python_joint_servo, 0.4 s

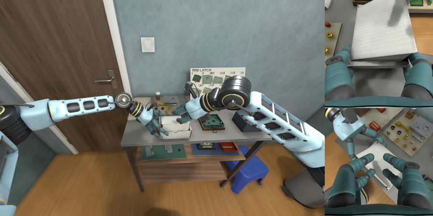R joints 74 39 -56 116 -104 74 -72, 492 -15 133, 40 57 -72, 81 -59 -1, 16, tips 19 -16 131, 19 16 131, -19 16 131, -19 -16 132. L joints 102 50 -108 102 -49 42 -139, 506 58 38, 11 -73 -67, -99 -16 1, 100, tips 18 58 133, 19 -58 133, -19 -59 132, -19 60 133. Torso joints 451. Base. Camera 140 11 429, 79 10 -61, 13 -99 0
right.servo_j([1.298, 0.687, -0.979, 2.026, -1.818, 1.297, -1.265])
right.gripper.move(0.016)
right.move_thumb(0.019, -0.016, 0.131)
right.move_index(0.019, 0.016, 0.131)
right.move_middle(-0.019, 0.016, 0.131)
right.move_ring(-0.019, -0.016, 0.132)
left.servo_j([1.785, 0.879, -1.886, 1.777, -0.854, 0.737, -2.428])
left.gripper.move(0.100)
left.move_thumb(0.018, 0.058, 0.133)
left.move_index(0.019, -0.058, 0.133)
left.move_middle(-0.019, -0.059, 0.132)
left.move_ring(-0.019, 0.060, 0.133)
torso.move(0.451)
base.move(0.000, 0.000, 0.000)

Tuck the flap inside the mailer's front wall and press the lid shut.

right.servo_j([1.278, 0.654, -1.010, 1.970, -1.862, 1.258, -1.292])
left.servo_j([1.786, 0.881, -1.887, 1.779, -0.856, 0.737, -2.428])
left.gripper.move(0.085)
left.move_thumb(0.019, 0.051, 0.135)
left.move_index(0.019, -0.044, 0.136)
left.move_middle(-0.019, -0.043, 0.135)
left.move_ring(-0.019, 0.043, 0.136)
